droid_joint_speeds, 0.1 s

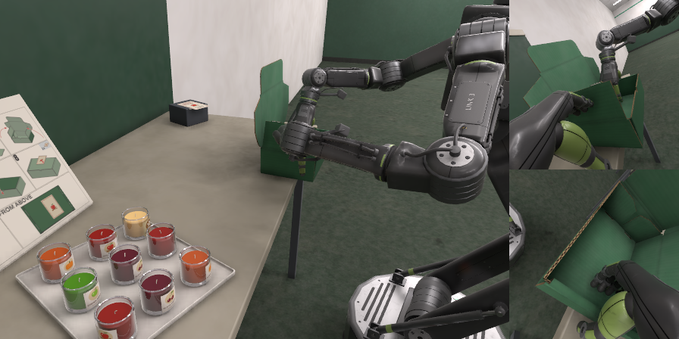R joints 58 8 -67 68 67 -74 -52, 501 30 807, 16 -23 -96, -17 95 -25, 56, tips 15 11 124, 21 82 125, 4 82 125, -12 83 121, -27 85 109. L joints -12 57 6 102 120 -55 -61, 396 294 883, 15 -51 -84, -61 63 -49, 96, tips 15 12 123, 21 -107 124, 4 -107 125, -13 -107 121, -28 -105 102. Torso joints 421. Base. Camera 3 1137 1257, 48 -77 -42, -84 -54 2

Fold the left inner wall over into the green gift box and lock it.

[0.00, 0.00, 0.00, 0.00, 0.00, 0.00, 0.00, 0.30, 0.000, 0.000, 0.000, 0.000, 0.000, 0.000, 0.000, 0.000, 0.000, 0.000, 0.000, 0.000, 0.000, 0.000, 0.000, 0.05, 0.03, -0.05, 0.01, -0.03, -0.01, 0.01, 0.00, -0.003, -0.035, 0.010, 0.004, 0.031, 0.010, -0.001, 0.039, -0.003, -0.002, 0.022, 0.003, 0.000, 0.016, 0.008, 0.000, 0.000, 0.000, 0.00]
